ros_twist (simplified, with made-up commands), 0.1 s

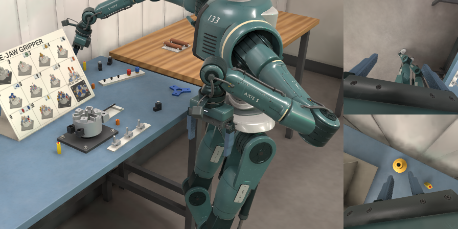R 543 -581 90, 40 -6 -91, -15 -99 0, 36. L 232 420 238, -1 -1 -100, 58 -82 0, 110. Base. Camera 603 1492 945, -21 -85 -48, -97 23 3

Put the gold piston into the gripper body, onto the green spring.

right_twist: {linear: {x: 0.031, y: -0.002, z: -0.030}, angular: {x: 0.00, y: 0.00, z: 0.00}}
right_gripper: {position: 0.036}
left_twist: {linear: {x: 0.000, y: 0.000, z: 0.000}, angular: {x: 0.00, y: 0.00, z: 0.00}}
left_gripper: {position: 0.110}
cmd_vel: {linear: {x: 0.000, y: 0.000}, angular: {z: 0.00}}
